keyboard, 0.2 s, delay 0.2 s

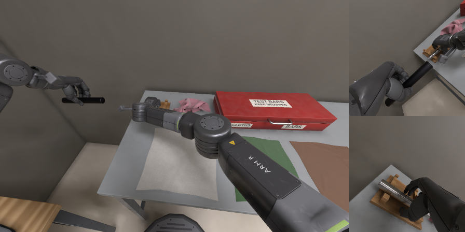R -126 505 556, 6 93 37, 13 -37 92, 41, tips 15 19 124, 24 75 125, 6 76 126, -10 40 66, -21 39 60. L -372 332 425, 3 100 8, -25 9 -96, 17, tips 15 -31 124, 20 -63 126, 3 -63 126, -12 -61 121, -27 -58 109. Base. Head 3 43. Camera 1402, 0 71 71, 100 0 0

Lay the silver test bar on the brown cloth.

R> x2 thumb 0 2 0 index 0 -2 0 middle 0 -4 -1 L> x15
